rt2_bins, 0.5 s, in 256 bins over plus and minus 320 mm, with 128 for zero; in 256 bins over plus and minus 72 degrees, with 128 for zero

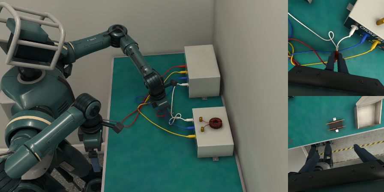R 281 -307 357, 0 0 -100, 0 -100 0, 110. L 515 147 79, 24 7 -97, 29 -96 0, 11. Base. Camera 491 -1168 1344, -4 75 -66, 100 -1 -8

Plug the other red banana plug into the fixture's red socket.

0 128 128 128 128 128 128 0 136 78 126 128 128 104 254 128 128 128
